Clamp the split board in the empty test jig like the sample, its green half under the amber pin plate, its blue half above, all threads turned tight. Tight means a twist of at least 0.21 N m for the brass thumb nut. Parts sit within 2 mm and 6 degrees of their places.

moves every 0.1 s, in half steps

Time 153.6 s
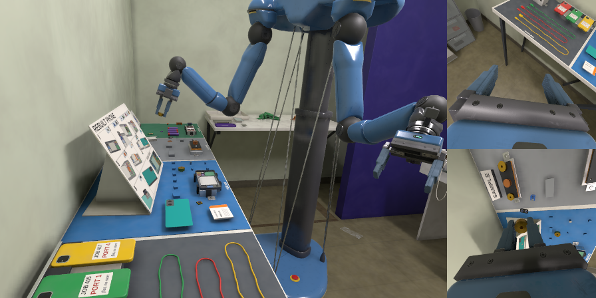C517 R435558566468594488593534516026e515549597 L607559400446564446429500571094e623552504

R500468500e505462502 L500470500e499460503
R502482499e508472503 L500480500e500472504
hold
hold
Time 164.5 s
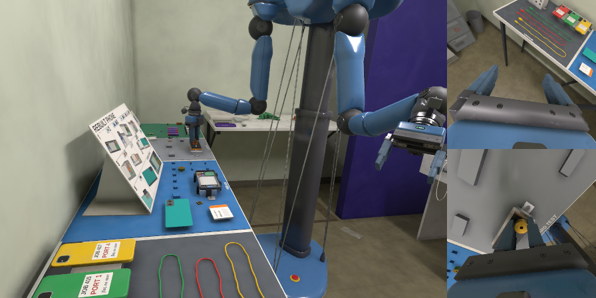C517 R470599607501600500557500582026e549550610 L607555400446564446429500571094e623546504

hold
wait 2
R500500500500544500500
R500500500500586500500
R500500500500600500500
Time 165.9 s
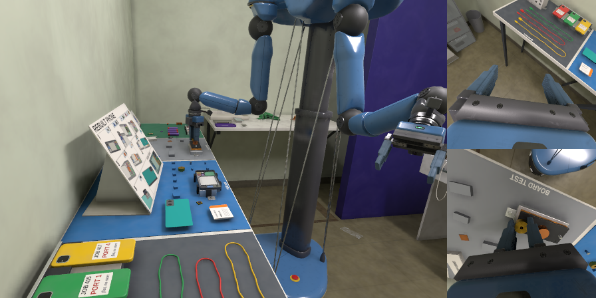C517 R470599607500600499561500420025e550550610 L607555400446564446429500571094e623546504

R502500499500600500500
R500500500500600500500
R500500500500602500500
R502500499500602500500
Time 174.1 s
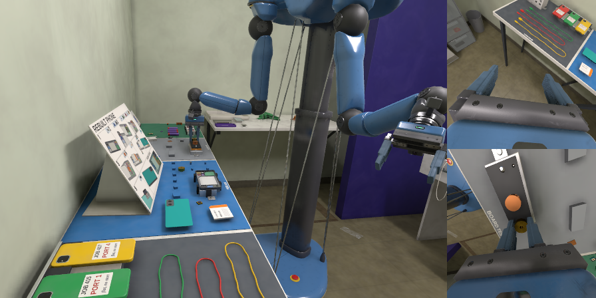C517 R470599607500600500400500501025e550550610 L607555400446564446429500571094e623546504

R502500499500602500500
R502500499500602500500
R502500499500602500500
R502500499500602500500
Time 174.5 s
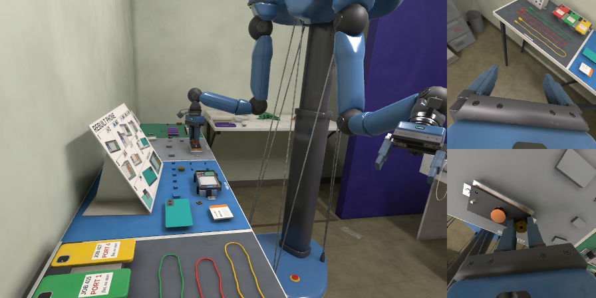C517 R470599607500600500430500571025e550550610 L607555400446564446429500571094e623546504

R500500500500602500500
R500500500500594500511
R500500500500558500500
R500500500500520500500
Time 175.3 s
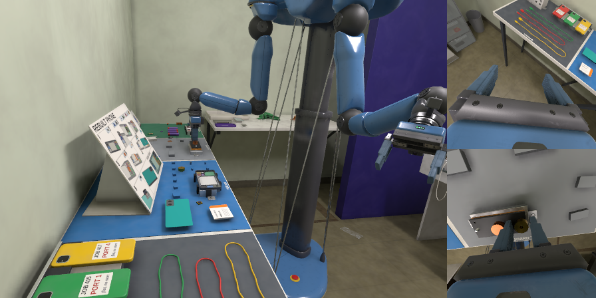C517 R470599607500600500478500597036e550550610 L607555400446564446429500571094e623546504

R500500500500454500500
R500498500500412500500
R500498500500394500500
R500500500500392500500
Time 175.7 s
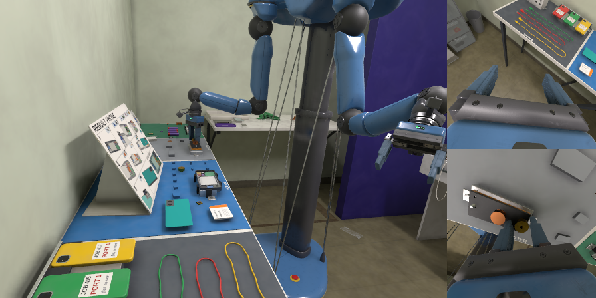C517 R470599607500600500423500563036e550550610 L607555400446564446429500571094e623546504

R500500500500392500500
R500500500500390500500
R500500500500390500500
R500500500500390500500
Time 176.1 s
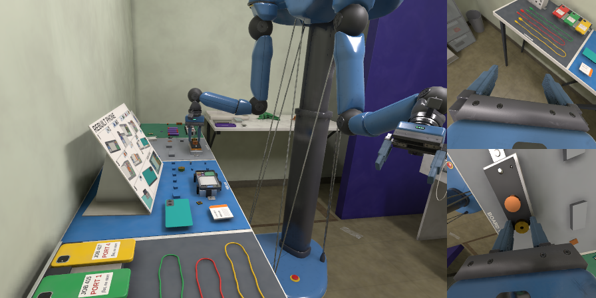C517 R470599607499600500401499485036e550550610 L607555400446564446429500571094e623546504

R500498500500390500500
R500498500500392500500
R500500500500392500500
R500500500500390500500
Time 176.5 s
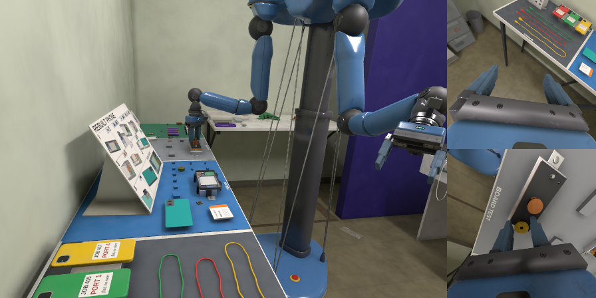C517 R470599607499600500445499416036e550550610 L607555400446564446429500571094e623546504

R500500500500390500500
R500498500502392499500
R500498500502390499500
R500500500500390500500
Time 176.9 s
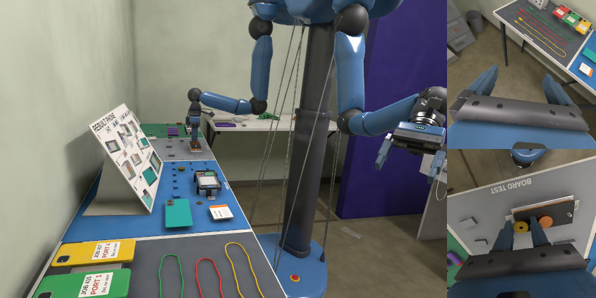C517 R470599607500600500526500403036e550550610 L607555400446564446429500571094e623546504

R500500500500392500500
R501500502500392500500
R500498500500390500500
R500498500500390500500
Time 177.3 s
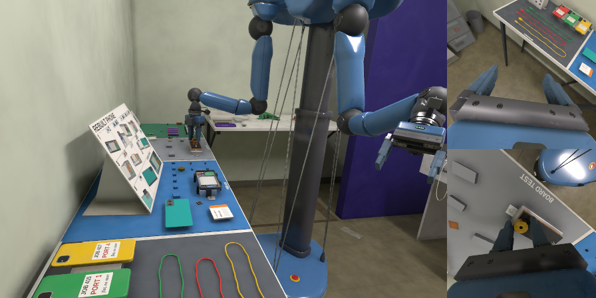C517 R470599607500600500589500454036e550550610 L607555400446564446429500571094e623546504

R500500500500390500500
R500500500500392500500
R500500500500392500500
R500498500500390500500
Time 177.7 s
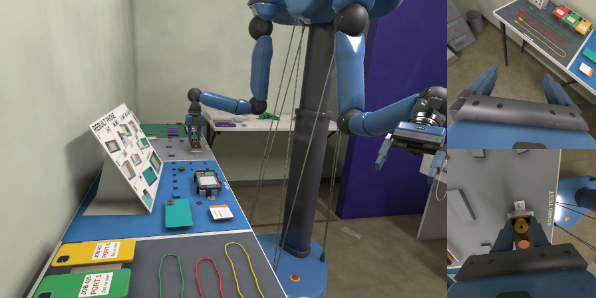C517 R470599607500600500594500535036e550550610 L607555400446564446429500571094e623546504

R500498500500390500500
R500500500500398500500
R501500502500438500500
R501500502500480500500
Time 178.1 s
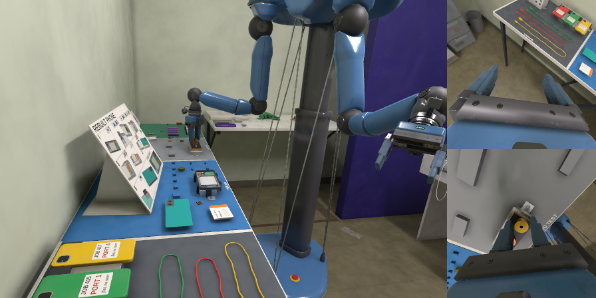C517 R470599607500600500558500582036e549550610 L607555400446564446429500571094e623546504

R500500500
R500500500500500500464
hold
hold
hold
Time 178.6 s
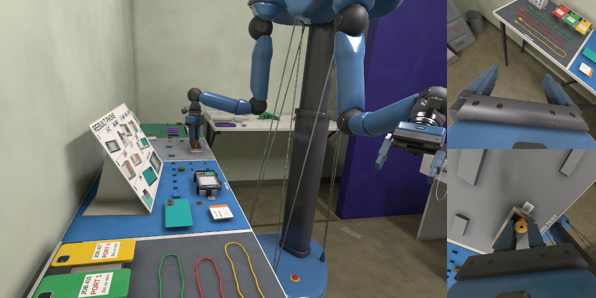C517 R470599607500600500557500582026e549550610 L607555400446564446429500571094e623546504

hold
hold
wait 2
R500500500500544500500
R500500500500586500500
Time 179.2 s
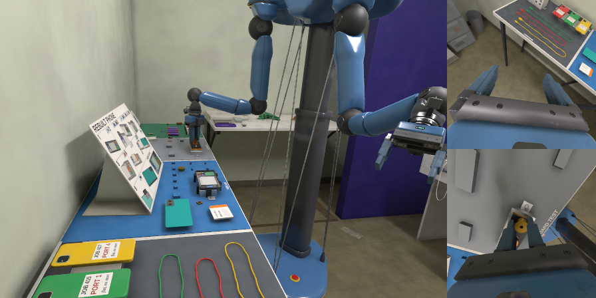C517 R470599607500600500575500566025e549550610 L607555400446564446429500571094e623546504

R500500500500600500500
R500500500500602500500
R501500502500600500500
R501500502500600500500
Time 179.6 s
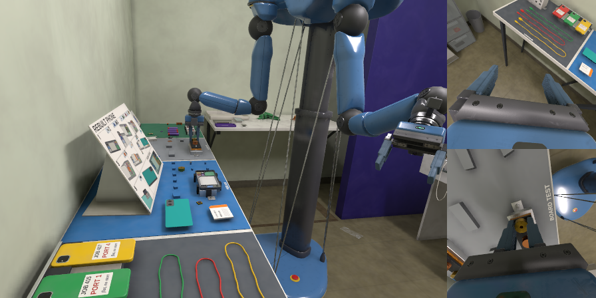C517 R470599607500600500600500496025e549550610 L607555400446564446429500571094e623546504

R501500502500602500500
R501500502500602500500
R501500502500602500500
R503500501500602500500
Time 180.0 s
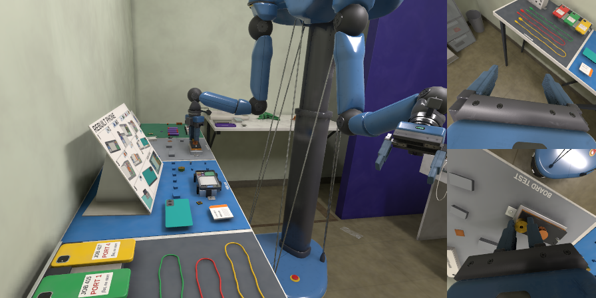C517 R470599607500600500568500427025e550550610 L607555400446564446429500571094e623546504

R503500501500602500500
R503500501500602500500
R503500501500602500500
R503500501500600500500
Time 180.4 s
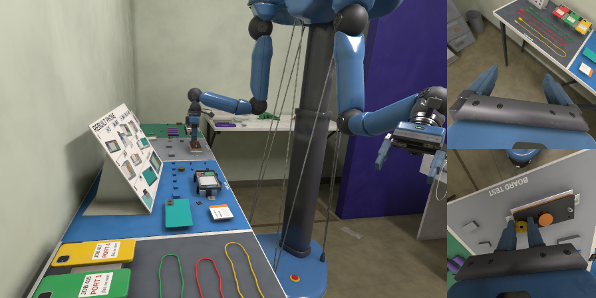C517 R470599607499600500497500400025e550550610 L607555400446564446429500571094e623546504

R502500499499600498500
R502500499499602498500
R502500499500602500500
R502500499500600500500
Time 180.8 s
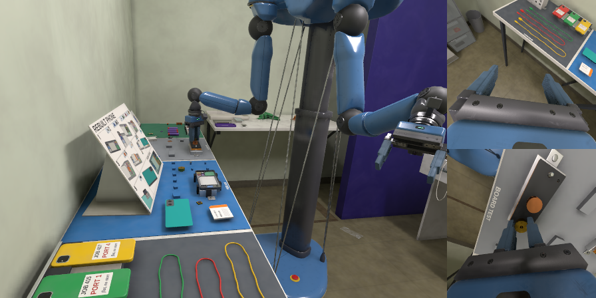C517 R470599607500600500428500431025e550550610 L607555400446564446429500571094e623546504

R502500499500602500500
R502500499500602500500
R502500499500600500500
R502500499500602500500
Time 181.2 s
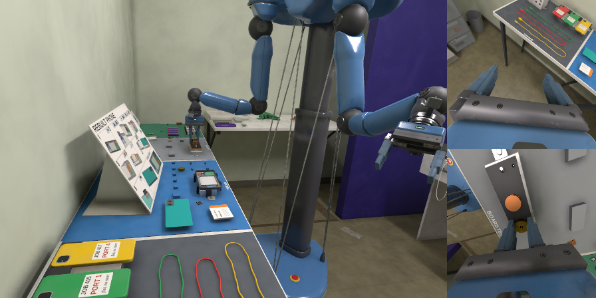C517 R470599607500600500400500501025e550550610 L607555400446564446429500571094e623546504

R502500499500602500500
R502500499500602500500
R502500499500602500500
R500500500500600500500
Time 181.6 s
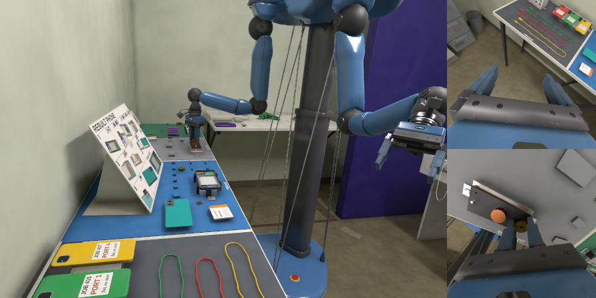C517 R470599607500600500430500571025e550550610 L607555400446564446429500571094e623546504

R500500500500600500500
R500500500500596500511
R500500500500560500500
hold
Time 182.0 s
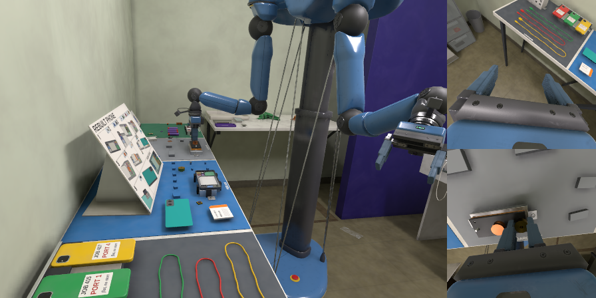C517 R470599607500600500478500597025e550550610 L607555400446564446429500571094e623546504

hold
hold
hold
R500500500500494500500
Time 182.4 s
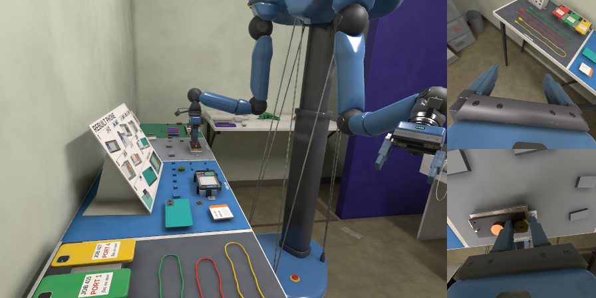C517 R470599607500600500477500597036e550550610 L607555400446564446429500571094e623546504

R500500500500458500500
R500500500500418500500
R500500500500402500500
R500498500500400500500
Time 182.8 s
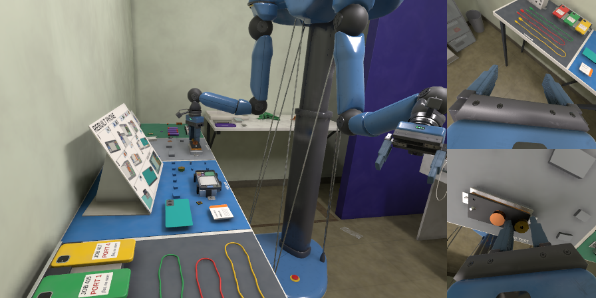C517 R470599607500600501426500567036e550550610 L607555400446564446429500571094e623546504

R500498500500398500500
R500500500500398500500
R500500500500400500500
R500500500499400498500
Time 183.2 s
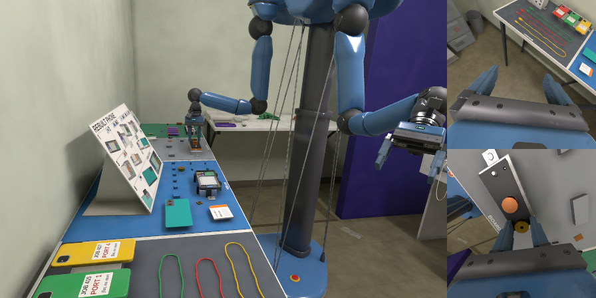C517 R470599607500600500400500496036e550550610 L607555400446564446429500571094e623546504

R500500500499400498500
R500500500500398500500
R500500500500398500500
R500498500500400500500
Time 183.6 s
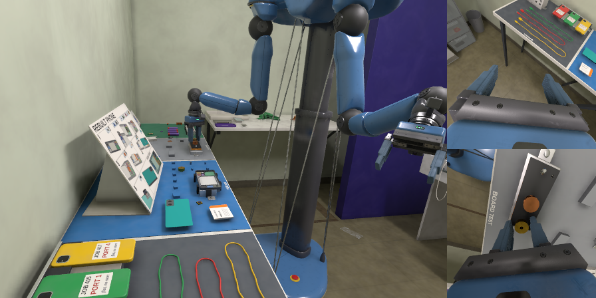C517 R470599607500600500432500427036e550550610 L607555400446564446429500571094e623546504

R500498500500400500500
R500500500500398500500
R500500500500400500500
R500500500500400500500
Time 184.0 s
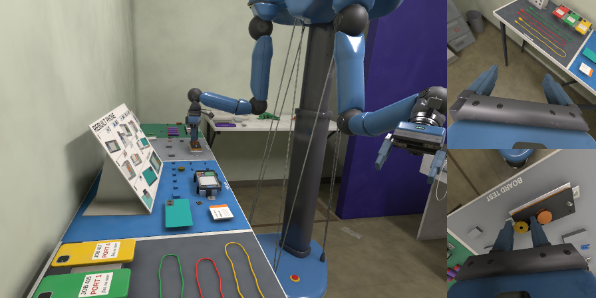C517 R470599607500600500502500400036e550550610 L607555400446564446429500571094e623546504

R500500500500398500500
R501500502500398500500
R501500502500400500500
R500500500500408500500
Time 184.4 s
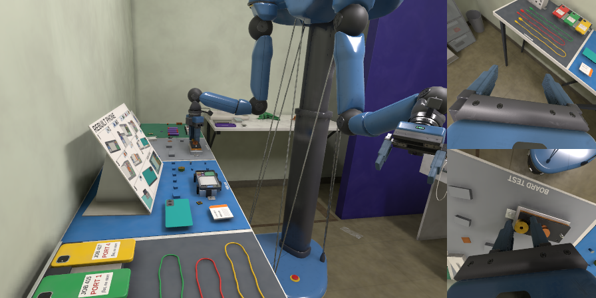C517 R470599607500600500571500429036e550550610 L607555400446564446429500571094e623546504

R500498500500442500500
R500498500
hold
R500500500500500500464
hold
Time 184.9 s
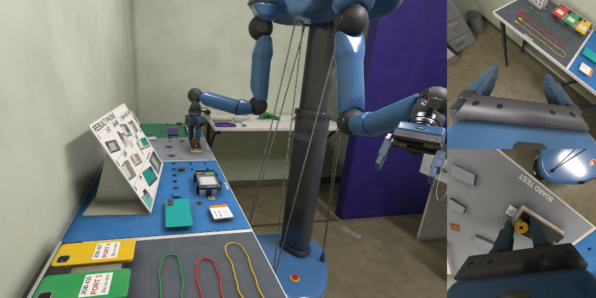C517 R470599607500600500582500442036e550550610 L607555400446564446429500571094e623546504

hold
hold
hold
hold
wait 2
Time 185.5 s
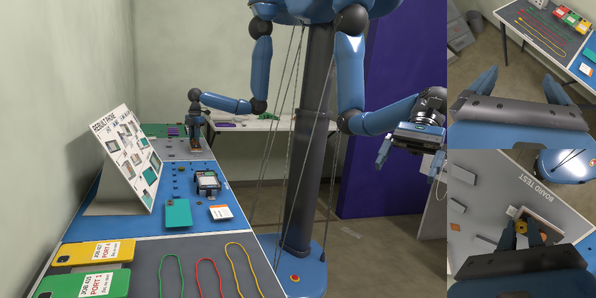C517 R470599607500600500582500442025e550550610 L607555400446564446429500571094e623546504

R500500500500542500500
R500500500500584500500
R500500500499598498500
R500500500499598498500
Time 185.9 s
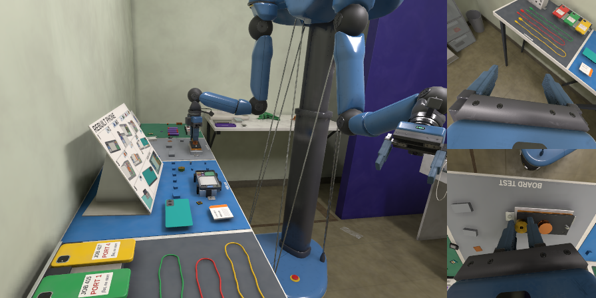C517 R470599607500600500535500406025e550550610 L607555400446564446429500571094e623546504

R500500500500598500500
R500500500500600500500
R500500500500600500500
R500500500500598500500
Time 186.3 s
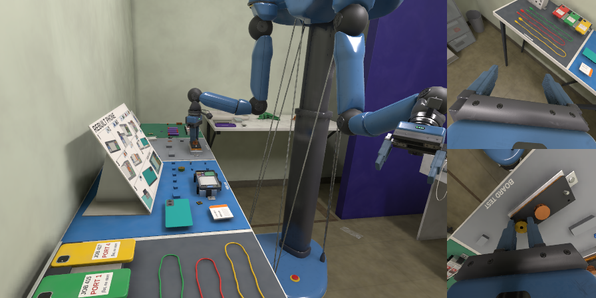C517 R470599607500600500461500408025e550550610 L607555400446564446429500571094e623546504

R500500500500598500500
R500500500500598500500
R500500500500600500500
R500500500500600500500
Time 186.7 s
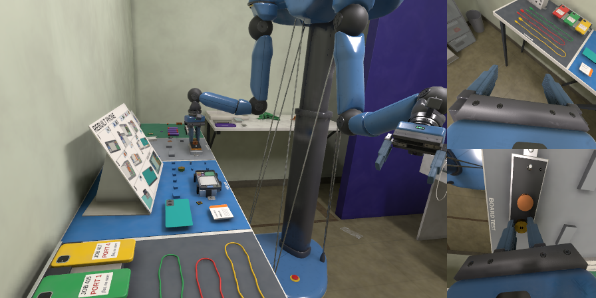C517 R470599607500600500413500451025e550550610 L607555400446564446429500571094e623546504

R500500500500598500500
R500500500500596500500
R500500500500584500500
R501500502500570500500
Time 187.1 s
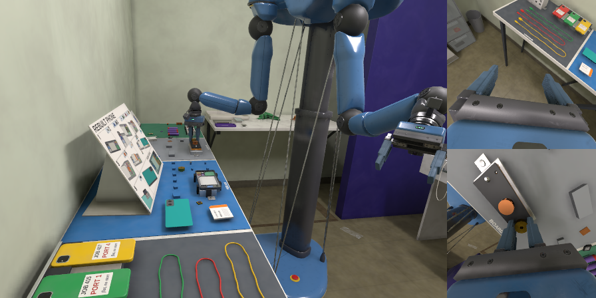C517 R470599607500600500403500526025e550550610 L607555400446564446429500571094e623546504

R501500502500558500500
R500500500500546500500
R502500499500528500500
hold
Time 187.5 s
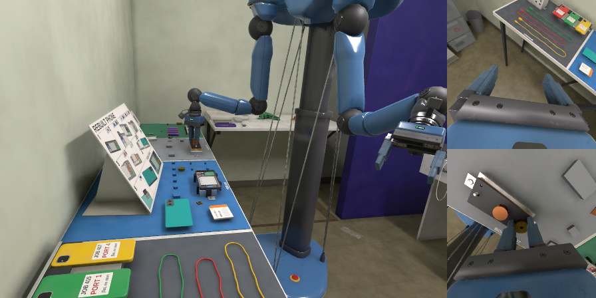C517 R470599607500600500414500551026e550550610 L607555400446564446429500571094e623546504

hold
hold
R501500502500518500500
R501500502500530500500
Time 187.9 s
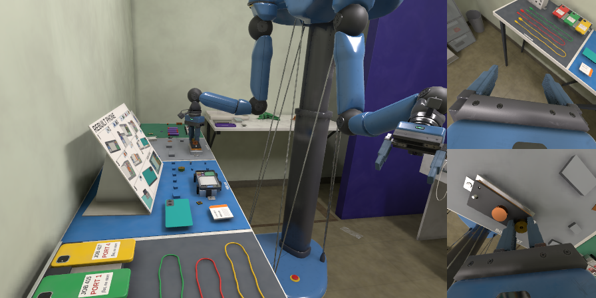C517 R470599607500600500419500558027e550550610 L607555400446564446429500571094e623546504

R502500499500522500500
hold
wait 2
R500500500500502500510
hold
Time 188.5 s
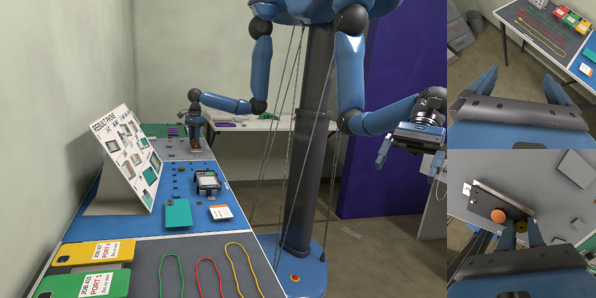C517 R470599607500600500422499563027e550550610 L607555400446564446429500571094e623546504

hold
hold
hold
hold
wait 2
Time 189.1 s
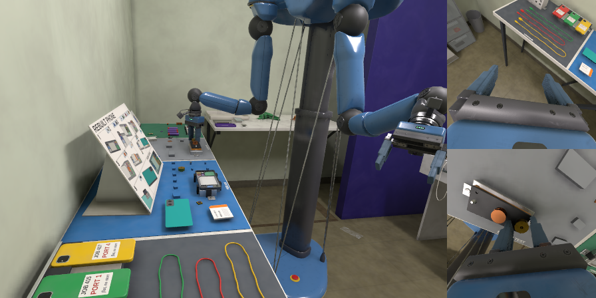C517 R470599607500600500423500563037e550550610 L607555400446564446429500571094e623546504

R502482495500496500500
R501468484500488500507
R498472458500472500500
R495482430499454498500
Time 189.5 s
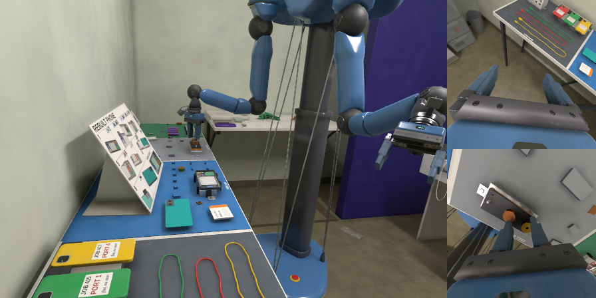C517 R470594600500600500414499550037e549550610 L607555400446564446429500571094e623546504

R494492415499444498500
R495496408500440500500
R496498405500440500500
R497500407499438498500
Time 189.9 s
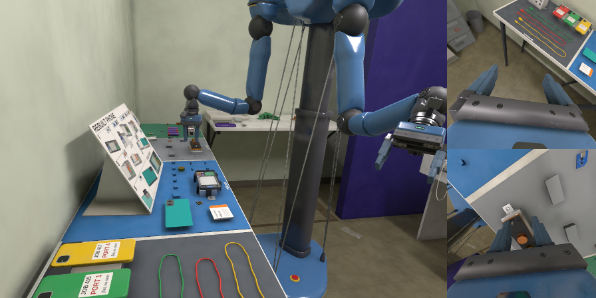C517 R469593580500600501400500507044e543550608 L607555400446564446429500571094e623546504

R495500408499438498500
R494500406498438501500
R494500406498438501500
R495500408499440498500
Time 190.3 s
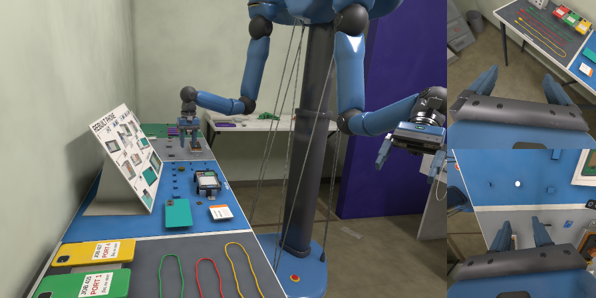C517 R467593559500600501408500460044e534549603 L607555400446564446429500571094e623546504

R494498406499440498500
R496500405499438498500
R495504408498438501500
R495508412498440501500
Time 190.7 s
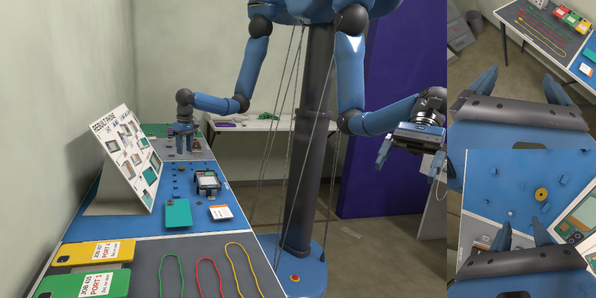C517 R466594541500600501433501426044e526546592 L607555400446564446429500571094e623546504

R495516421499446498500
R497522434499454498500
R498520454498466501500
R499514471498478501500
